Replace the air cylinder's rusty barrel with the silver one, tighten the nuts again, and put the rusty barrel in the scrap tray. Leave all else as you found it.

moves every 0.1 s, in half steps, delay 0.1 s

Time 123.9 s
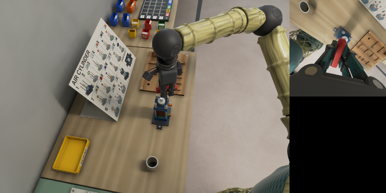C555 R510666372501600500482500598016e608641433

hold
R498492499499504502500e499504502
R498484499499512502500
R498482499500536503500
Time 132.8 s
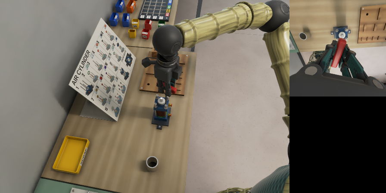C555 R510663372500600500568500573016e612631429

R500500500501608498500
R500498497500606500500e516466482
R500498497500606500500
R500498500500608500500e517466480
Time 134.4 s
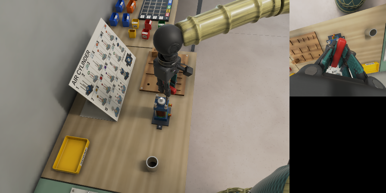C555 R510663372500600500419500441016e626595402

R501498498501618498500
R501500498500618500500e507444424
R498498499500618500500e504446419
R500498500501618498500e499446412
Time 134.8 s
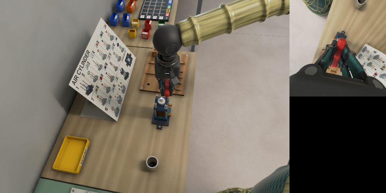C555 R510663372500600500403500525016e627583386

R500498500501618498500e495446404
R500498497503616500500e492450398
R501498498503600500500
R500500500500578500500e489470427
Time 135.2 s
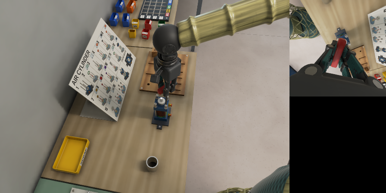C555 R510663372500600500456500590016e625573365

R500502500500550500500
R500504500500528500500e494494482
R500508500
R500508500500502500500
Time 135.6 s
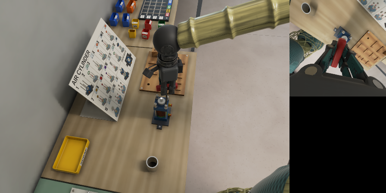C555 R510664372500600500488500599016e624571359

R500508500500500500500
R498508499
R500508500
R500508500
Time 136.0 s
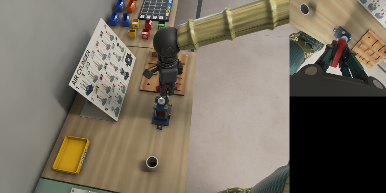C555 R510665372500600500488500599016e623571359

hold
hold
R501502498500470500500e508512533
R501502498500436500500
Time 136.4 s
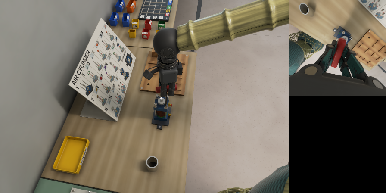C555 R510666372500600500486500599016e624572362

R500502500499408502500e514538591
R499502502497392500500e514550607
R499502502497384500500e508556607
R499502502497382500500e505558602
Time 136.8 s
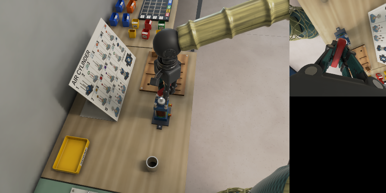C555 R510666372501600501425500566016e626580381

R498502499497384500500e502560593
R498502499497384500500
R498502499497384500500e495562580
R498502499497384500500
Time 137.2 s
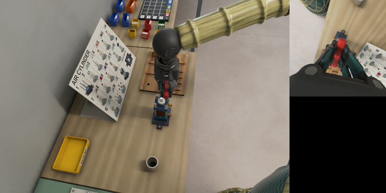C555 R509666372500600501401500486016e626592398

R498502499497384500500e490560567
R500502497497384500500
R500502497497382500500e486558556
R500502497498382499500
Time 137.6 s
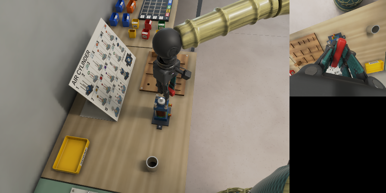C555 R509666372499600501446500416016e623604411

R500502497498386499500e484552544
R500502497498388499500
R501502498498388499500e484548537
R501502498500390500500
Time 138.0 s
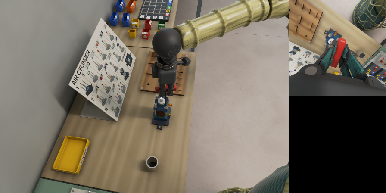C555 R509666372500600500528500404016e620614419

R501502498500390500500e485542530
R501502498500390500500
R501502498500388500500e482542524
R501502498500388500500
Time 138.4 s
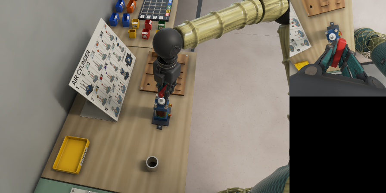C555 R509666371499600499589500454016e617623425

R500502500500390500500e482538521
R500502500500390500500
R500502500500390500500e483536517
R500502500502388501500
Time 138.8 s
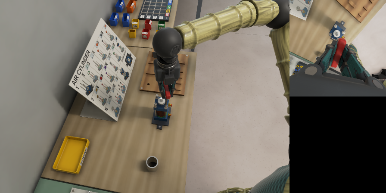C555 R509666371500600499594500534016e613630429

R500502500502394501500e483534514
R500502500502406501500
R498502499502430501500
R498502499502466501500
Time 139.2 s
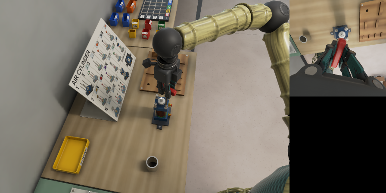C555 R510666372500600500547500588016e611636431

hold
hold
R498488499
R497474500e506478490
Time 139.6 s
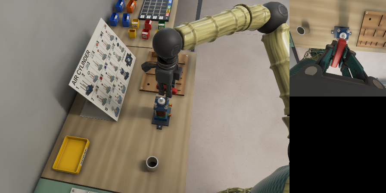C555 R510666371501600500539500592016e610636431

R498454506502506501500e513460482
R500444516500514500500e513460482
R495458549500540500500e521478491
R491482584500568500500e526494501
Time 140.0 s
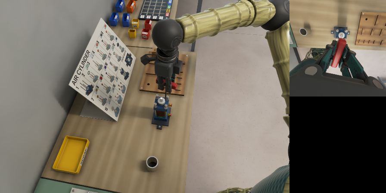C555 R509656374500600500547500588016e614629428

R488498606500582500500e527500505
R487500607502586501500e526498504
R488498606503588500500e521498503
R489498609503590500500e516498500
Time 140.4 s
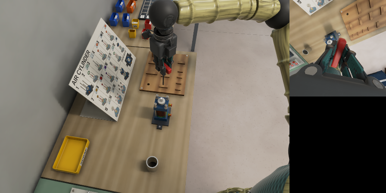C555 R507655397500600499589500546016e619629429

R487500610503590500500e510498501
R487502610503590500500
R487500607503588500500
R487500607502588501500e495496496
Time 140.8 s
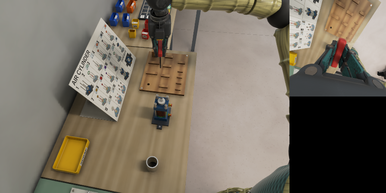C555 R504655421500600499598499481016e620628428

R487500607502590501500e487498497
R487500610503590500500e481496494
R487500607503588500500e474494494
R487500607503588500500e470496492
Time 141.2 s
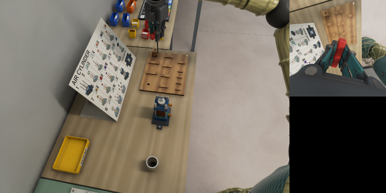C555 R502655444500600499566499425016e616628427

R487500607503588500500e461496490
R487506607503586500500e455500491
R488528595503578500500e459510496
R489554577503566500500e469522505
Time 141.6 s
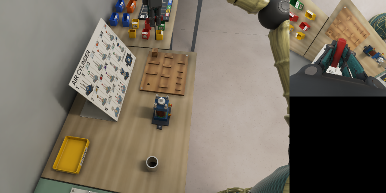C555 R499656467500600499508499400016e608628426

R494582547503542500500e494530516
R497598519502518501500e513534524
R499590502e520532523
R500572497
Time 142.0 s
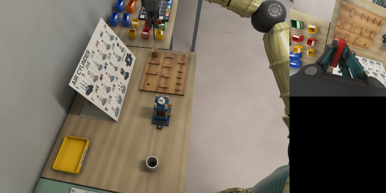C555 R498674476500600500482500402016e609635430

R500552497
R501532498
R501514498
hold
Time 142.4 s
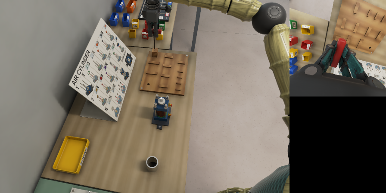C555 R498684477499600500482500402016e610638432

hold
hold
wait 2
R498496499
hold
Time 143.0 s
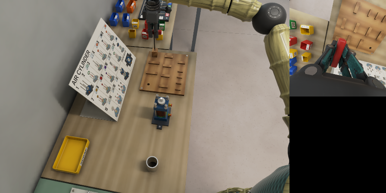C555 R498684476499600500482500402016e610638432

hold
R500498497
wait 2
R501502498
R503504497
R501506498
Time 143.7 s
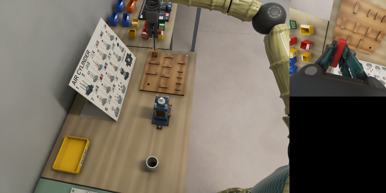C555 R498685476499600500482500402016e610638432

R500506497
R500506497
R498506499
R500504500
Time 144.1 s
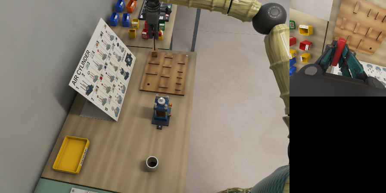C555 R498686476499600500482500402017e611638432

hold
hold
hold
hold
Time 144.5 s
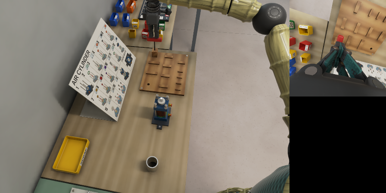C555 R498687476499600500482500402000e611638432

hold
R499482492500502500526
R501468480500508500500
R500470448500520500500
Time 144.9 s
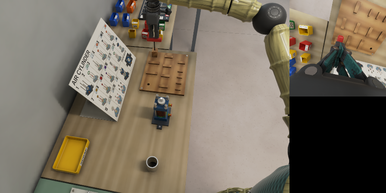C555 R498685475499600500481500402008e611636431

R501482416500532500500
R500494395500540500500e529476493
R501498388498544499500e528476492
R501498385498544499500e520472488
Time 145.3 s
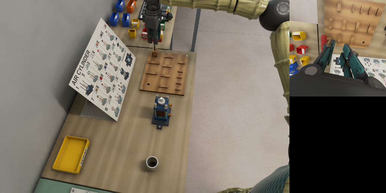C555 R499682457499600501457500410026e617631429

R501498385498544499500e516470485
R502498384498546499500e511470483
R501498385498546499500e507466480
R501498385498544499500e502464476
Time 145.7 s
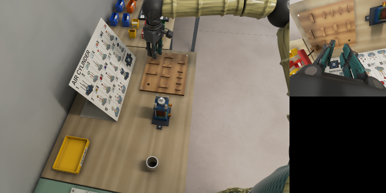C555 R499682433500600501430500429026e620623425

R501500382498544499500e498462475
R501498385497546500500e495460472
R501500385497546500500e490458468
R501504388498544499500e487460466
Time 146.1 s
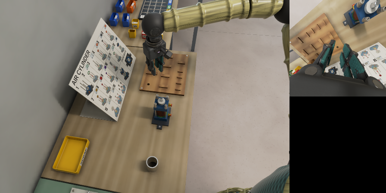C555 R499682409500600501410500456026e619615419

R500508395500540500500e485462466
R500528426500528500500
R500546463497514500500
R499548489497506500500
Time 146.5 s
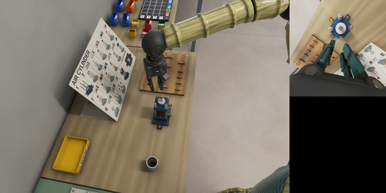C555 R500686390500600501402500479026e616609414

R500534497
R500514497
hold
hold
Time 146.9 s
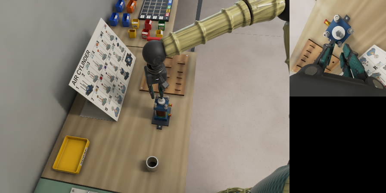C555 R500692389500600500402500481026e615610415

hold
hold
R500498497500500500474
hold
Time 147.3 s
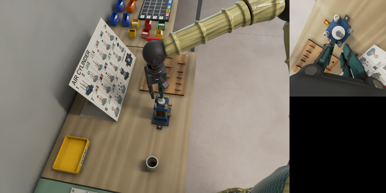C555 R500692389500600500402500481026e615610415

hold
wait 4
R500500500
Re500506506
R502502501
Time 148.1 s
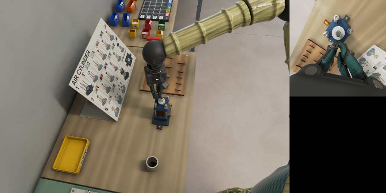C555 R500692389500600500402500481011e615611415

hold
hold
R497502500500472500500
R494502498500444500500e491522516
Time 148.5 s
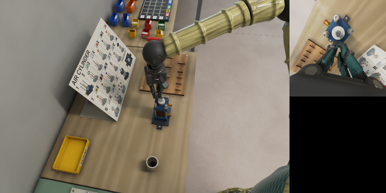C555 R499692389500600500402500479011e615612416

R493502496500434500500
R493502496500434500500e492528519
R494502495500434500500e492530519
R495502493500432500500e493526518
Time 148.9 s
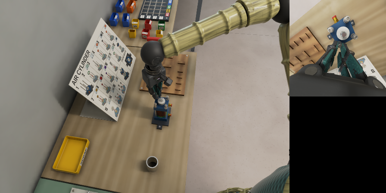C555 R498692388500600500423500436011e612617420

R495500493500432500500e491524516
R498500493500438500500e493522515
R498500496500460500500
hold
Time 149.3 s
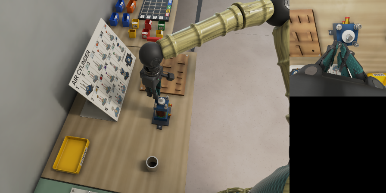C555 R497692387500600500459500409011e611621422

hold
hold
R502488501
R501474498
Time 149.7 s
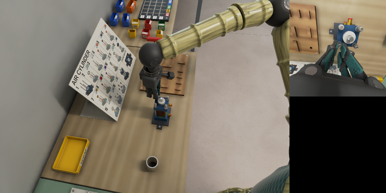C555 R496691387500600500462500408011e611621422

R506454487500498500500
R509446468e506480487
R513460435500496500500e500478484
R520486406500492500500e493476481
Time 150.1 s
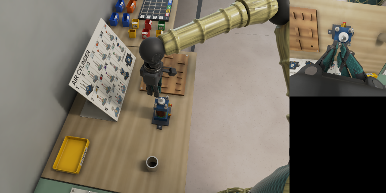C555 R498682380500600500464500407011e612617419

R523496393500490500500e488474477
R525498390498492499500e485474474
R526500393498492499500e482474474
R524500395498492499500e479474472
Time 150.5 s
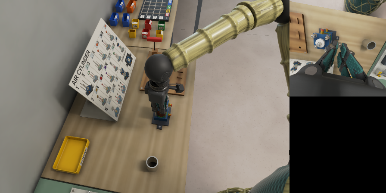C555 R504682357500600501470501405011e609611414

R526498393498492499500e478472468
R526498393498490499500e475472465
R524500392497490500500e472470463
R523502393497492500500e468470460
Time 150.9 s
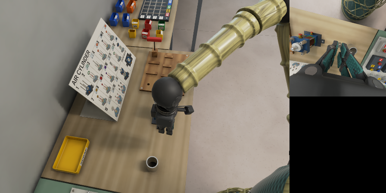C555 R509682334500600501476501403011e604604406

R524506392500492500500e465472457
R522516400500492500500
R516550432497494500500
R507586467e458512493
